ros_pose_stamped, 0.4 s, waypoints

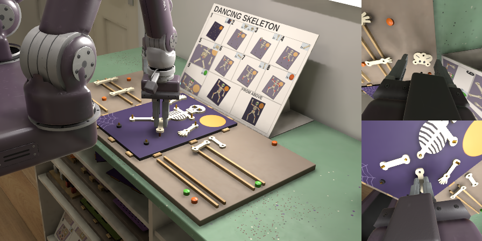R 381 -40 55, 0 0 -100, 77 -64 0, 12. L 555 228 57, -1 0 -100, 93 -37 -1, 71. Base. Camera -231 -925 610, 54 71 -46, 80 -60 2
right_pose: {position: {x: 0.3808, y: -0.0400, z: 0.0547}, orientation: {x: 0.906, y: 0.424, z: -0.001, w: 0.001}}
right_gripper: {position: 0.0118}
left_pose: {position: {x: 0.5549, y: 0.2276, z: 0.0573}, orientation: {x: -0.827, y: -0.562, z: 0.003, w: 0.004}}
left_gripper: {position: 0.0710}
base: {forward: 0.0000, left: 0.0000, turn_left: 0.000}

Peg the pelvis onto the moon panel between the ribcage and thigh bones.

right_pose: {position: {x: 0.3808, y: -0.0400, z: 0.0407}, orientation: {x: 0.903, y: 0.429, z: 0.003, w: 0.001}}
right_gripper: {position: 0.0000}
left_pose: {position: {x: 0.5537, y: 0.2160, z: 0.0353}, orientation: {x: -0.829, y: -0.560, z: 0.005, w: 0.000}}
base: {forward: -0.0001, left: 0.0001, turn_left: 0.000}
